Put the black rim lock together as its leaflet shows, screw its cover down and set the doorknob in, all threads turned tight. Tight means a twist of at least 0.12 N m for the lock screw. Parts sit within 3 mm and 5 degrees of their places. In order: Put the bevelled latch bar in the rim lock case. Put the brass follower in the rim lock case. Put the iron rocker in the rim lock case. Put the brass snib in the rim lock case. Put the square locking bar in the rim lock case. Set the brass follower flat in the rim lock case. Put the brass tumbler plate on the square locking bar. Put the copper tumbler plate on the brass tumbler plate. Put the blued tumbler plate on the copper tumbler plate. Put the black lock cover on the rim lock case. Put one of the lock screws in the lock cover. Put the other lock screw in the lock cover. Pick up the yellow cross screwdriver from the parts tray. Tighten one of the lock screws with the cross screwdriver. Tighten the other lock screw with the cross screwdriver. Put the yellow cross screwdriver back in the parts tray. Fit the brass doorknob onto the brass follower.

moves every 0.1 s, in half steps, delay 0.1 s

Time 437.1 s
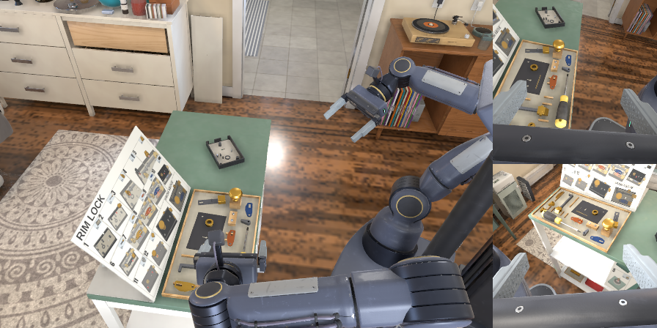C544 R569658452426554460452500588110e672627424 L497668361514550585599489490110e564618307

hold
R502496499 L502494499
R502484499e500484500 L502484499e500484500
R500468500e500466500 L500468500e500466500
R500452500e500454500 L501452502e500454500
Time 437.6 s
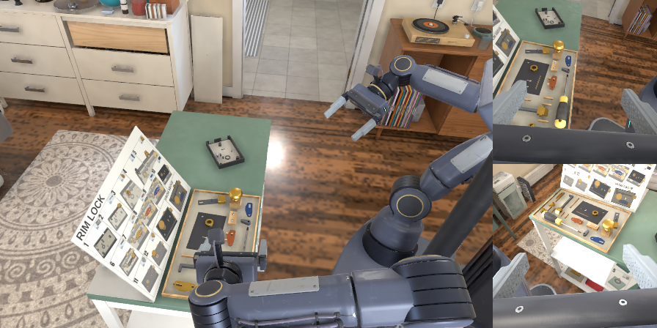C544 R569655452426554460452501588110e672626424 L497665361514550585599489491110e564617307

R502446499e500456500 L500446500e502456499
R503446501e500456500 L502446499e503456498
R501452502e500456500 L502452499e502456499
R500456500e500456500 L502456499e500456500
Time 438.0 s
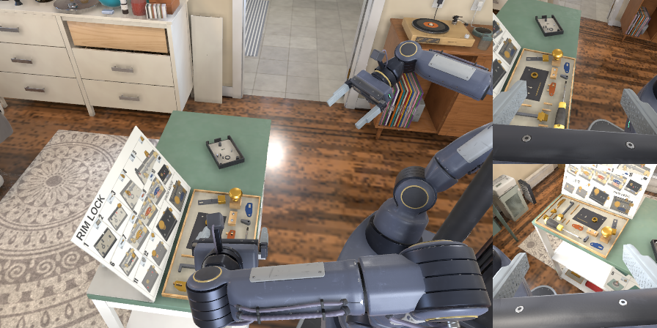C544 R570645452426554460452500588110e672617424 L497655361514550585599489490110e565608307

R500454500e500456500 L500454500e500456500
R502456499e500456500 L500456500e498456501
R502458499e500456500 L500458500e498456501
R502462499e500456500 L502462499e498456501
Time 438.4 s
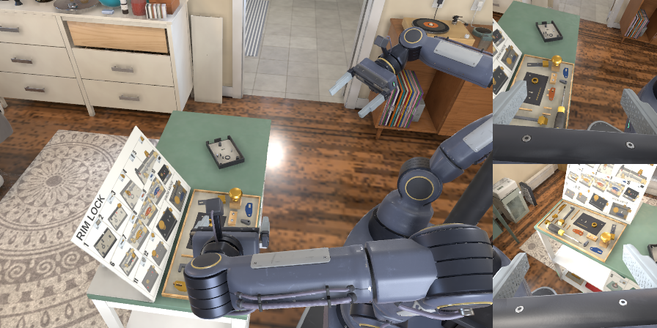C544 R569636452426554459452501588110e672608424 L497646361514550585599489490110e565599307

R500470500e500458500 L502470499e497458502
hold
hold
hold
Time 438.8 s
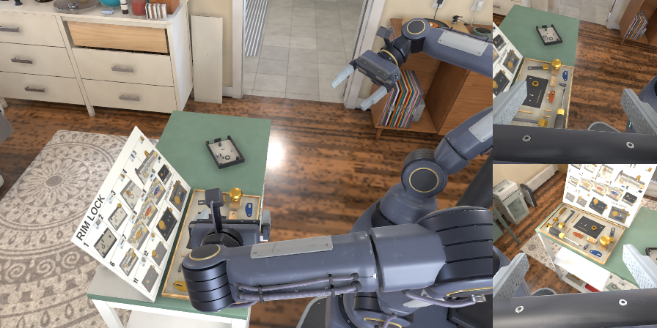C544 R569631452426554460452500588110e672600424 L497641361514550585599489490110e564591308

hold
hold
B500500501
B504500509
B510499523
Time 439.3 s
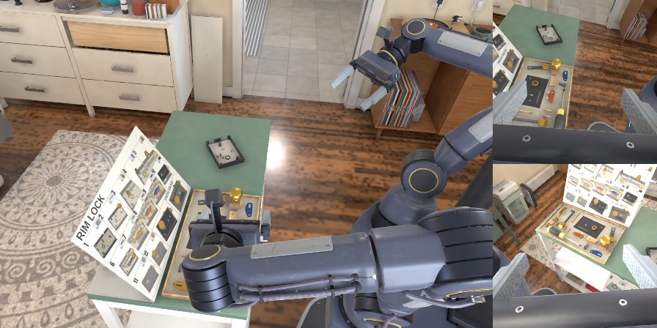C544 R569631452427554459452500588110e672601424 L497641361514550585599489491110e564591308

B518499540
B524499555
B529499565
B531499571
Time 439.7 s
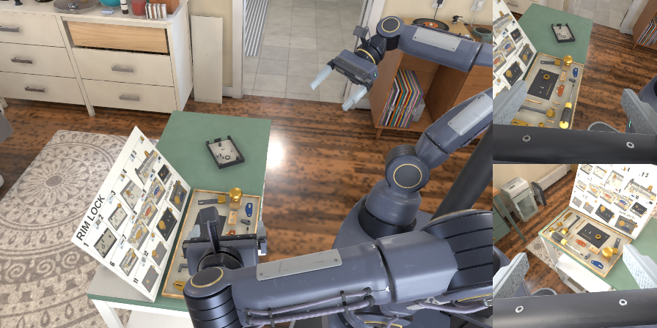C544 R550631450433554449439500580110e655601438 L492641349501550587599489506110e566591306

B532499573
B530499569
L502498499 B528499562
B522499550
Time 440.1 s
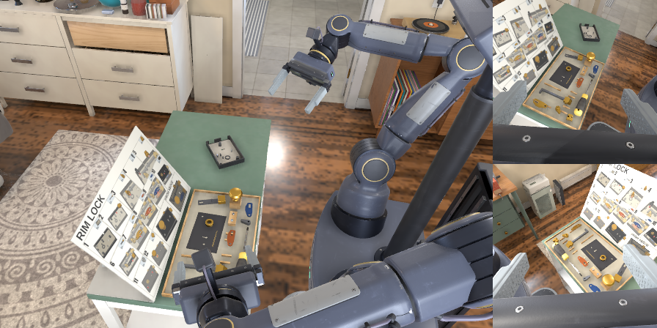C544 R527631443443554438426501568110e635601449 L488641334486550585597489523110e568591305

B515499535
B507500517
hold
hold
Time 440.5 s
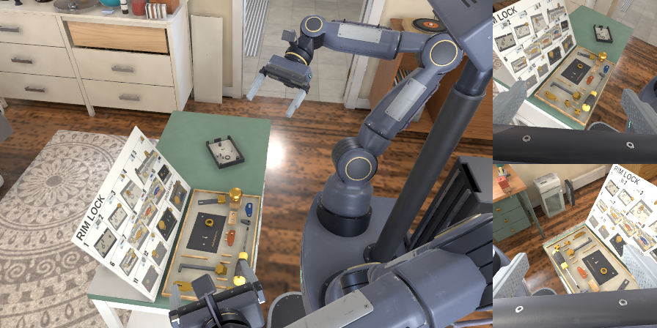C544 R516631439449554433421501561110e621601455 L487641327479550584594489531110e570591305

hold
hold
R501512490508490501500
R504526477516476502500
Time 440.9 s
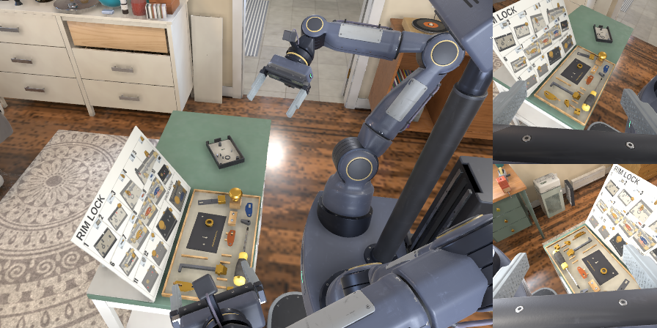C544 R517631439449554433421500561110e621601455 L487641327479550584594489531110e570591305

R508542461529460505500
R509554451537446510500
R512564442546434515500
R516568442552426516500
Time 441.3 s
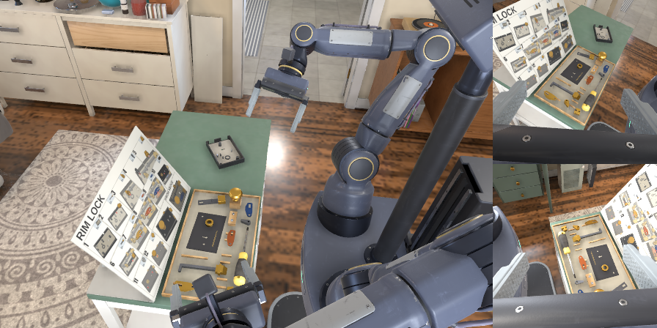C544 R518643429470570435405483525110e613598459 L487641327479550584594489531110e570591305

R518566446555422520500
R516558450553420522500
R513552456553420526500
R512546460552420528500
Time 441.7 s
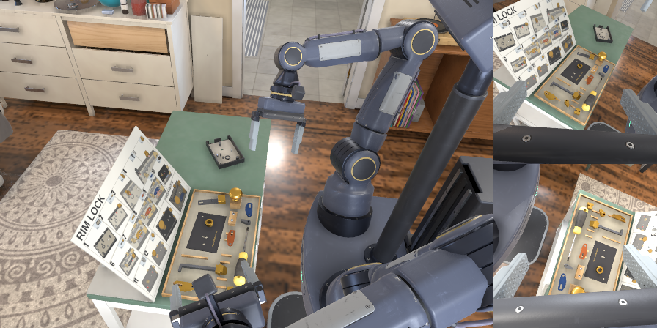C544 R521654419489587452410471469110e605596462 L487641327479550584594489531110e570591305

R508538465550422529500
R506530463550420531500
R502522466550422531500
R500514466548424533500
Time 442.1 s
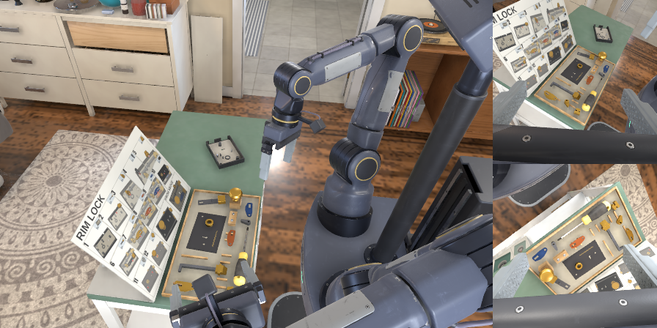C544 R522662411488597480448477418110e596594464 L487641326479550584594489531110e570591305

R499508470541434528500
R499502476533450522500
R500500484520468516500
R501498490511482509500
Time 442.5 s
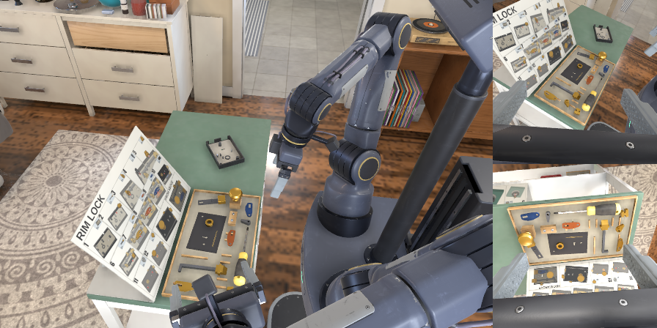C544 R521663405475597499491497400110e589592463 L487641326479550584594489531110e570591305

R502498496504492504500
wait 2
R502500502500500500500
hold
R494500499500500500460
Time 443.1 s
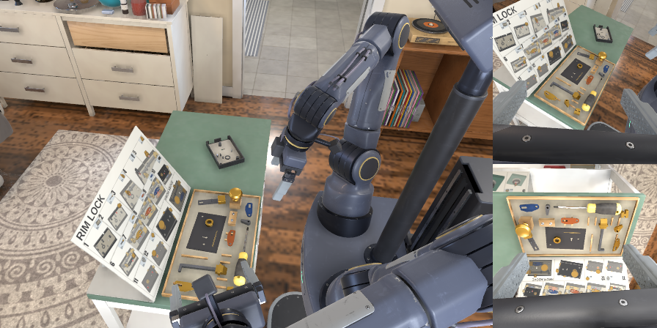C544 R521663404472596501497500400110e588592462 L487641326479550584594489531110e570591305

R481504492500500500460
R462514482500500498460
R445528474499502494460
R430546468499504490460
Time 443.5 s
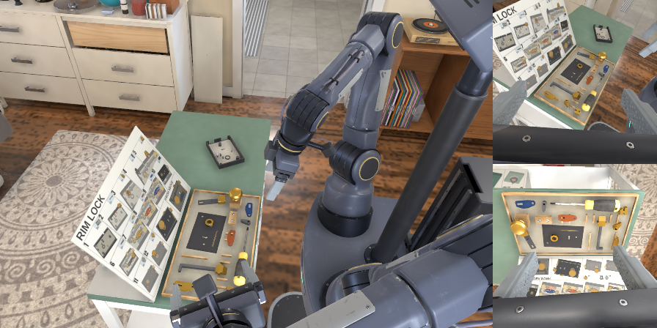C544 R516665402474596501497500400080e583591460 L487641326479550584594489531110e570591305

R422566465499504488460
R421578463498504486460
R426584466496506486461
R428590468496506486500
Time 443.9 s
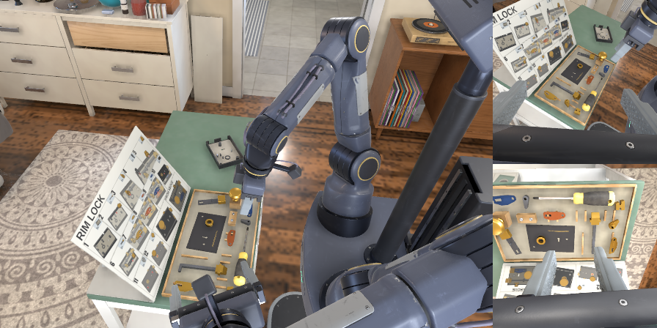C544 R500679395483599501494500400036e560591451 L487641326479550584594489531110e570591305

R434594469499506488500
R440598470499504488500
R445600474499504488500
R451606477499504490500 L504498502
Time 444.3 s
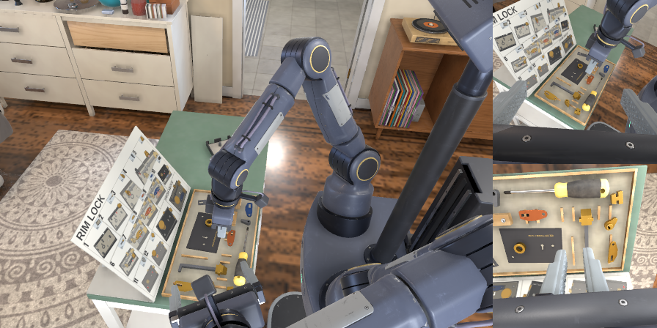C544 R486699388493600501490500401019e537598440 L486641326479550584594489531110e570591305

R458610481499504490500
R470600487
R481584494498502496500
R494560497
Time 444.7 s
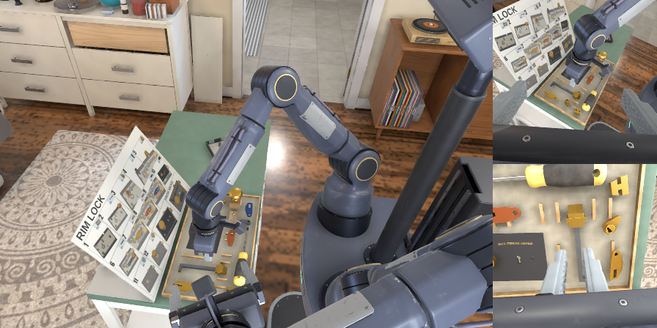C544 R478720385500600501488501401019e520611432 L486641326479550584594489531110e570591305

R500536500
R502518502
R502506502
hold
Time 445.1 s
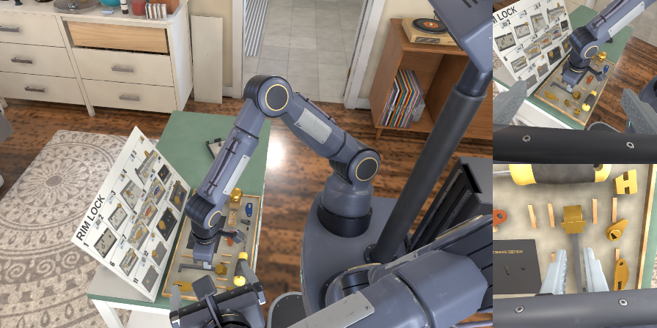C544 R477727384500600500487500401019e515616429 L487641326479550584594489531110e570591305

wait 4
R502496502
hold
hold
hold
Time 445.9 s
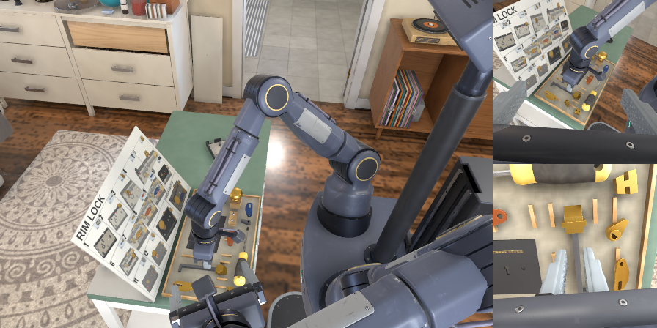C544 R478727384500600500487500401019e515616429 L487641326479550584594489531110e570591305

R504508500
R504518500
R504526500
R502528500
R502526502
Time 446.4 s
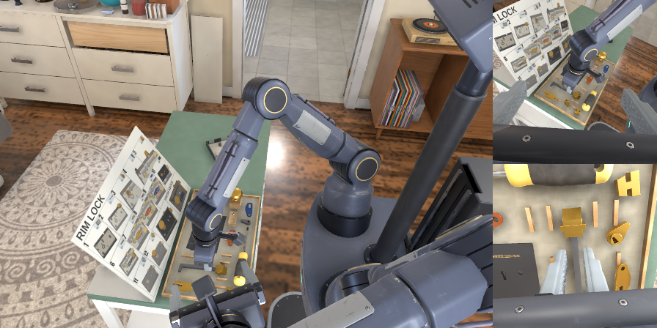C544 R478730384500600500487500401019e514618428 L487641326479550584594489531110e570591305

R500520502
R502512502
R502506502
R502502502
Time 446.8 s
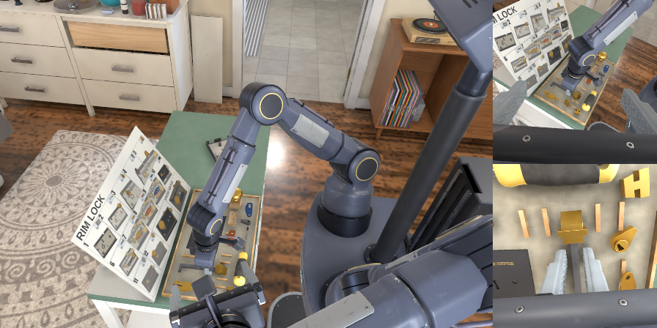C544 R478735384500600500487500401019e512620427 L487641326479550584594489531110e570591305

hold
R502500502500500500482
hold
hold
hold
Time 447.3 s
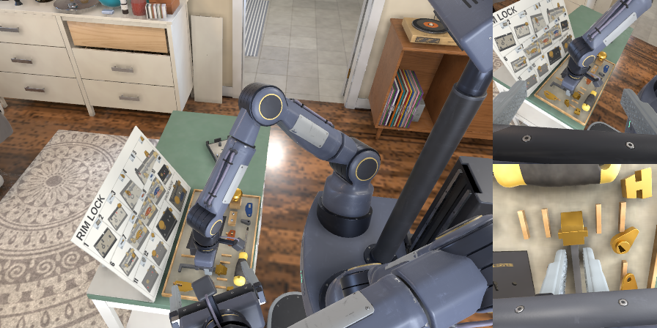C544 R478736384500600500487500401012e512620427 L487641326479550584594489531110e570591305

hold
hold
hold
R502492500
R502486500
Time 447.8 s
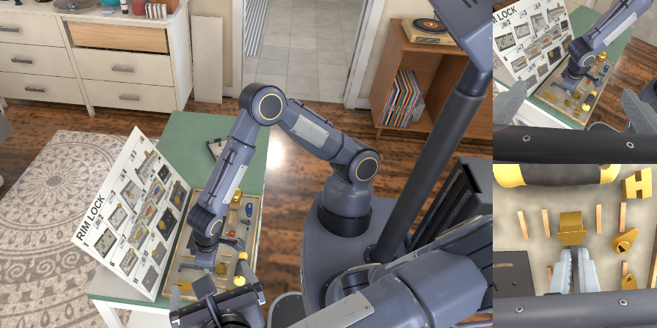C544 R478736384500600500487500401007e512620427 L487641326479550584594489531110e570591305

R500486500
hold
R502496502
hold
R502494502
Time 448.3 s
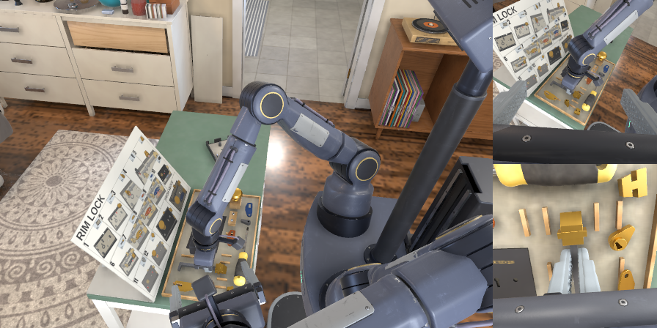C544 R478734384500600500487500401007e513620427 L487641326479550584594489531110e570591305

R500484504
R501472510500498500500
R502462534500486500500
R501460564500470500500
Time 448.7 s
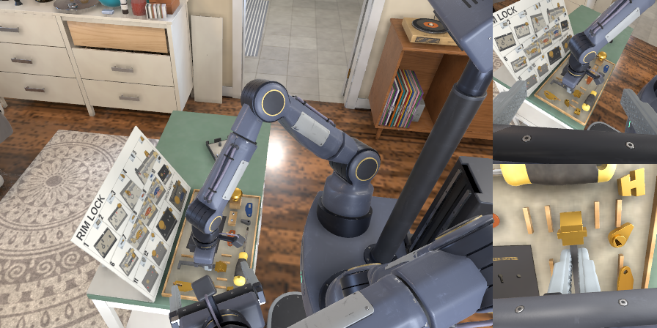C544 R478730385500600500488500401007e515617430 L487641326479550584594489531110e570591305

R499462603500454500500
R498470627500444500500
R500476639500440500500
R499482637500438500500
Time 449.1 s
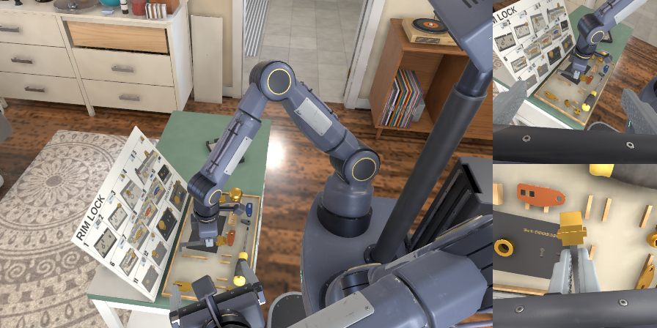C544 R477724403500600500517500401007e519613444 L487641326479550584594489531110e570591305

R499486637500438500500e539502598
R499490637500436500500e541508594
R499492637502436500500e542510584
R499494637502438500500
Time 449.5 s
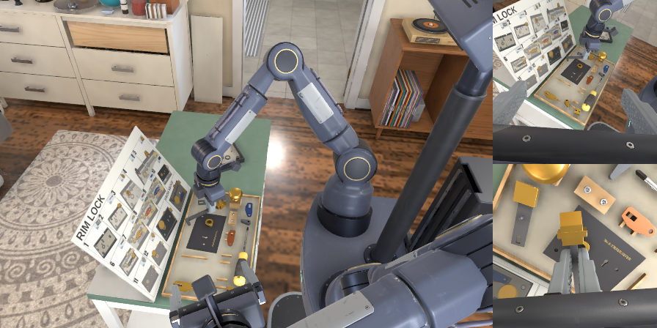C544 R477721431500600499558500418007e528613465 L487641326479550584594489531110e570591305

R497494635500438500500
R498496639500436500500
R498500639500436502500
R500502639500436502500
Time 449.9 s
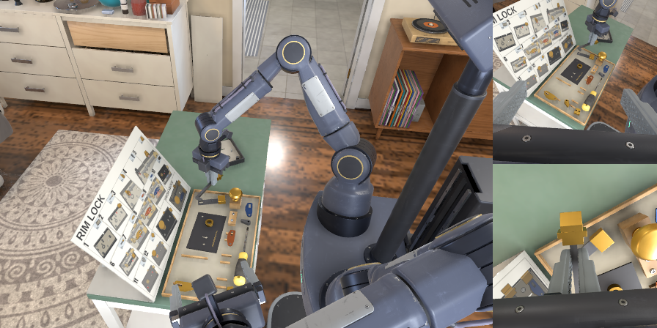C544 R476720459500600500587500451007e537616479 L487641326479550584594489531110e570591305

R500504639500436500500
R499506635502436500500
R498510639502436500500
R499512633500438502500
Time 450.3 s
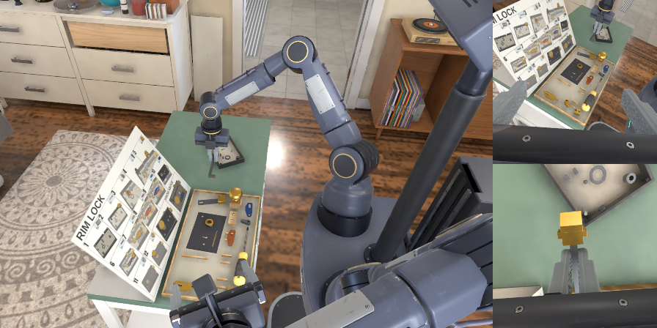C544 R476721488500600500600500494007e543622490 L487641327479550584594489531110e570591305

R499518619500446502500e511556545
R498520593500456502500
R499524561502470500500
R500524534502482500500
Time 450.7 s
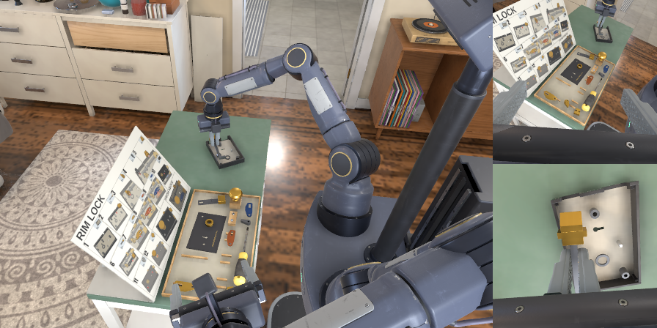C544 R475725512500600499595500532007e545633499 L487641327479550584594489531110e570591305

R501520512
R502514502
hold
hold
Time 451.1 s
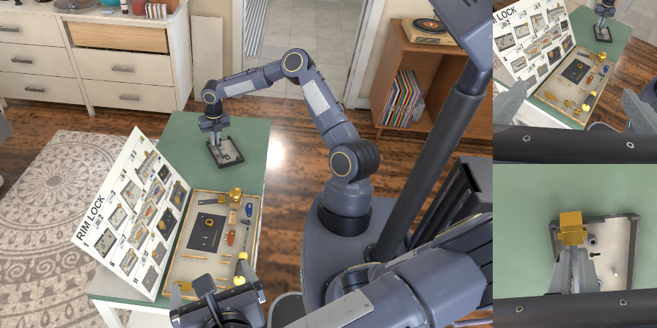C544 R475730517500600500592500539007e544637501 L487641327479550584594489531110e570591305

hold
R500498498500498500500
hold
hold
R500500498
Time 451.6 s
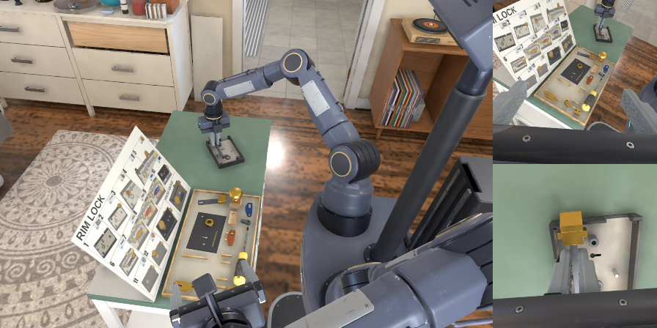C544 R475730517500600500592500540007e544637501 L487641327479550584594489531110e570591305

R500502498
R500504498
R502504498
R502506498
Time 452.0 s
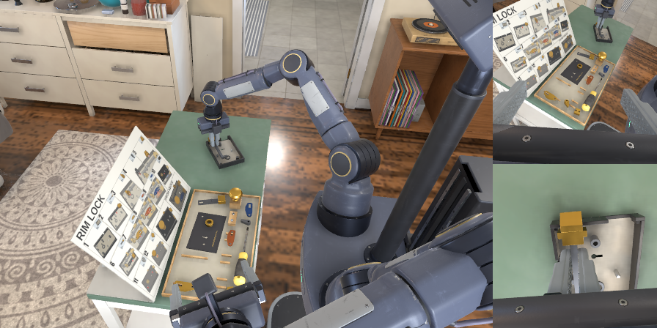C544 R475731517500600500592500540007e543638501 L487641327479550584594489531110e570591305

R502506500
R502508500
R502506500
R502506500
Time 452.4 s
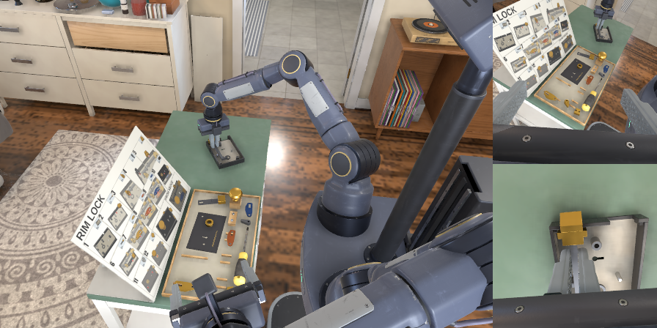C544 R475733517500600500592500540007e543639501 L487641327479550584594489531110e570591305

R502508500
R502508500
R502506500
R502504500
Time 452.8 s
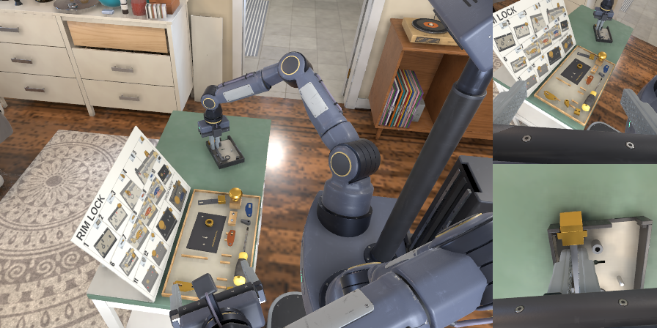C544 R475735517500600500592500540007e542640501 L487641327479550584594489531110e570591305

hold
R502500498
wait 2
R502500500500500500510
R502500500500500500506
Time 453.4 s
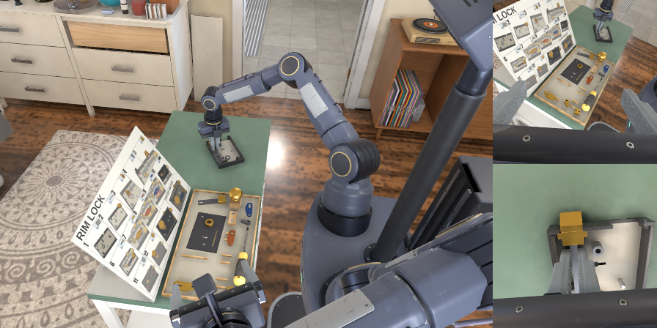C544 R475736517500600500592500540007e542640501 L487641327479550584594489531110e570591305

hold
hold
hold
hold
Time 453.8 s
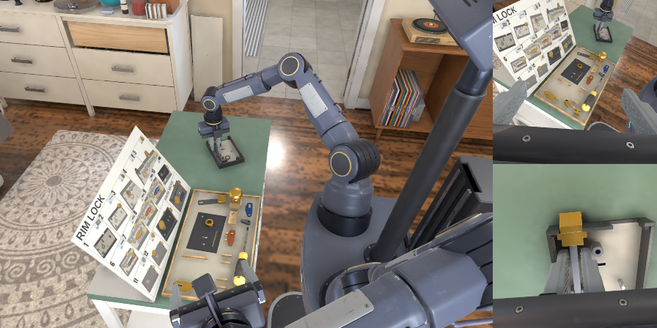C544 R475736517500600500592500540013e542640502 L487641327479550584594489531110e570591305

R500488498
R500472498
R502456486498500502500
R504444461498502502500
R506444429496504502500
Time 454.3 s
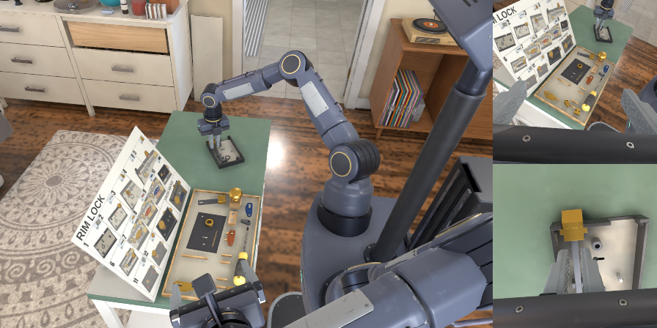C544 R475730515499600500592501540013e544635500 L487641327479550584594489531110e570591305

R504454397494506503500
R506468379494508505511
R506476373494508505500e505460475
R508480370492508505500
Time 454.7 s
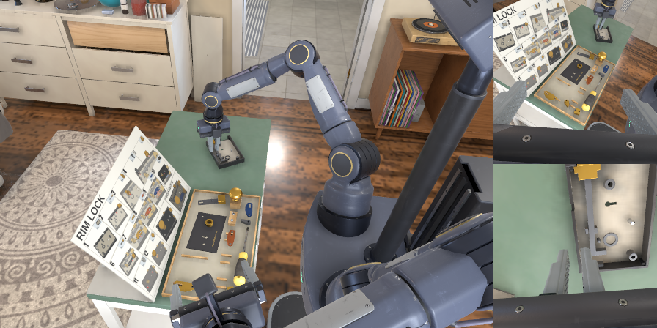C544 R475723498497600497593504536013e546626496 L487641327479550584594489531110e570591305

R507484368492506505500
R506486371492506503500
R506488371492508503500
R506490371492508505500
